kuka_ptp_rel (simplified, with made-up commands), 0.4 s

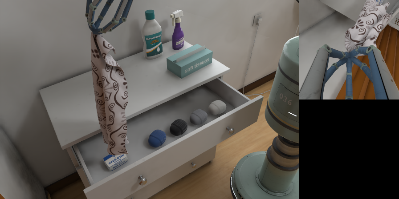R joints 35 17 -7 3 8 25 -79, 728 -280 630, 61 -24 -76, 47 88 10, 0, tips 0 -8 189, 9 -3 189, 4 5 189, -2 3 187, -5 -2 188. Torso joints 220. Camera 901 375 923, -33 -68 -65, -86 50 -9

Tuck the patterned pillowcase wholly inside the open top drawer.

GRIP(59.1)
